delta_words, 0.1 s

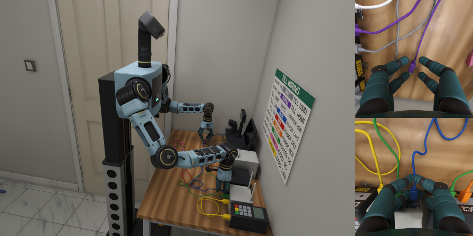R 262 751 832, 1 100 -1, 10 1 99, 0, tips 19 -4 131, 19 5 131, -19 13 131, -19 -14 130. L 238 742 1326, 0 100 -2, -100 0 -2, 19, tips 19 18 131, 19 -17 131, -19 -17 131, -19 17 131. Base. Camera 798, 2 41 91, 100 -6 0

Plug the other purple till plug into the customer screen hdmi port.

R right 8 up 1 near 1 tipright 1t500530478i500460467m500459470r500540471 L down 10 away 2 tipnear 2 cw 15 open 1t500500500i500499500m500500500r500500500 B500500500
